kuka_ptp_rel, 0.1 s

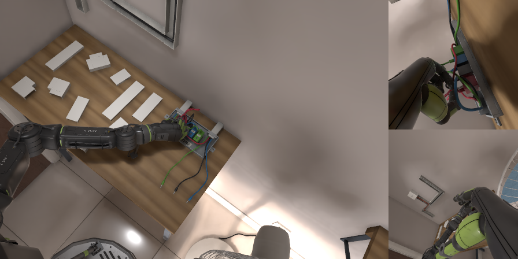R joints -6 69 40 139 -55 41 -109, 307 -169 384, -11 99 -1, 99 11 -1, 96, tips 15 -12 123, 21 106 124, 4 106 125, -13 107 122, -28 104 102. L joints 42 47 -52 93 2 -26 -15, 659 265 57, 85 40 -34, -44 89 -7, 0, tips 18 -38 107, 19 -54 109, 6 -45 62, -11 -43 56, -22 -42 51. Torso joints 401. Base. Camera 321 -88 1043, 33 27 -90, 80 -59 11

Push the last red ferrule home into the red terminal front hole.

L: PTP_REL {A1 -0.13, A2 -0.27, A3 0.07, A4 -0.25, A5 -0.26, A6 0.09, A7 0.03}
